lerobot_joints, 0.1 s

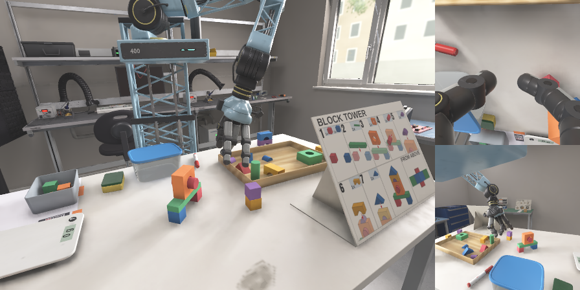R joints -81 76 -50 119 69 47 -24, 435 228 134, -13 -33 -94, 98 11 -17, 23, tips 0 -25 176, 30 125 157, 0 22 178, -30 123 159. Torso joints 867. Camera 1123 102 376, -94 15 -32, 17 99 -4
{"j1.pos": -81.2, "j2.pos": 75.7, "j3.pos": -49.8, "j4.pos": 119.1, "j5.pos": 68.7, "j6.pos": 46.6, "j7.pos": -24.1, "grip.pos": 15, "thumb_x.pos": 0.0, "thumb_y.pos": -24.8, "thumb_z.pos": 175.7, "index_x.pos": 30.3, "index_y.pos": 124.6, "index_z.pos": 156.7, "middle_x.pos": 0.0, "middle_y.pos": 21.8, "middle_z.pos": 177.8, "ring_x.pos": -30.3, "ring_y.pos": 122.6, "ring_z.pos": 158.9, "t1.pos": 867.4}

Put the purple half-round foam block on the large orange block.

{"j1.pos": -83.9, "j2.pos": 71.1, "j3.pos": -45.5, "j4.pos": 125.3, "j5.pos": 76.2, "j6.pos": 40.1, "j7.pos": -36.3, "grip.pos": 16, "thumb_x.pos": 0.0, "thumb_y.pos": -25.1, "thumb_z.pos": 176.2, "index_x.pos": 30.3, "index_y.pos": 124.4, "index_z.pos": 156.7, "middle_x.pos": 0.0, "middle_y.pos": 22.5, "middle_z.pos": 178.1, "ring_x.pos": -30.3, "ring_y.pos": 124.4, "ring_z.pos": 157.2, "t1.pos": 868.4}
